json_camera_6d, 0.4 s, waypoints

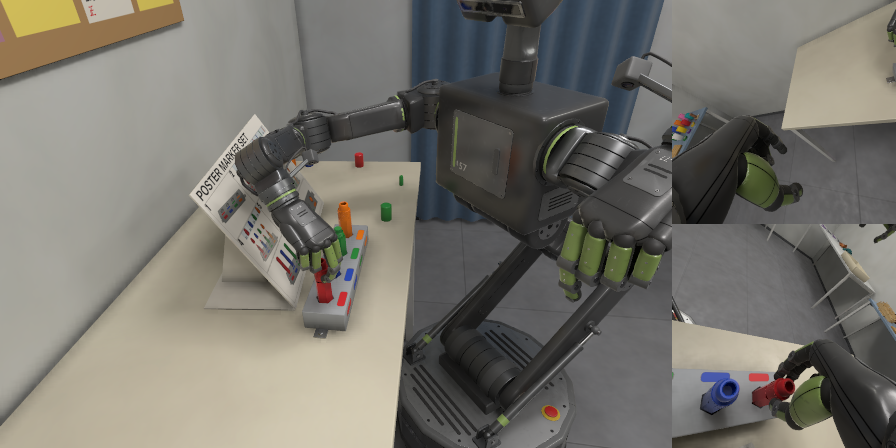R -28 83 793, 8 84 53, 74 31 -60, 21, tips 15 29 124, 24 65 126, 6 64 125, -10 40 62, -21 40 56. L 259 56 432, 9 84 54, 93 -27 27, 27, tips 15 -17 125, 15 -75 125, 6 -44 74, -10 -41 66, -21 -39 59. Base. Camera 599, -8 -84 -53
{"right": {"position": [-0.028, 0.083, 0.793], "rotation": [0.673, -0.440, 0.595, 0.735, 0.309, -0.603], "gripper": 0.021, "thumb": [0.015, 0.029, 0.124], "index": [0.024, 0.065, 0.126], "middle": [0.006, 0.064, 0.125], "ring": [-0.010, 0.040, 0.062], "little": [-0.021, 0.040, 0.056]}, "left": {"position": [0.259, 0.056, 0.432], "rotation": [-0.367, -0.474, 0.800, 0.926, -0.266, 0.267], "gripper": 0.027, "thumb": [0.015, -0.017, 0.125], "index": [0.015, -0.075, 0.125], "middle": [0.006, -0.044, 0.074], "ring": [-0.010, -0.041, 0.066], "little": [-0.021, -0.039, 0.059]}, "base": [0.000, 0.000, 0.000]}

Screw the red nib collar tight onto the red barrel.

{"right": {"position": [-0.027, 0.082, 0.794], "rotation": [0.993, -0.117, 0.021, 0.080, 0.526, -0.847], "gripper": 0.006, "thumb": [0.017, 0.043, 0.120], "index": [0.022, 0.056, 0.123], "middle": [0.006, 0.057, 0.123], "ring": [-0.010, 0.041, 0.058], "little": [-0.021, 0.040, 0.053]}, "left": {"position": [0.259, 0.055, 0.433], "rotation": [-0.367, -0.474, 0.800, 0.926, -0.266, 0.267], "gripper": 0.027, "thumb": [0.015, -0.017, 0.125], "index": [0.015, -0.076, 0.125], "middle": [0.006, -0.044, 0.074], "ring": [-0.010, -0.041, 0.065], "little": [-0.021, -0.039, 0.059]}, "base": [0.000, 0.000, 0.000]}
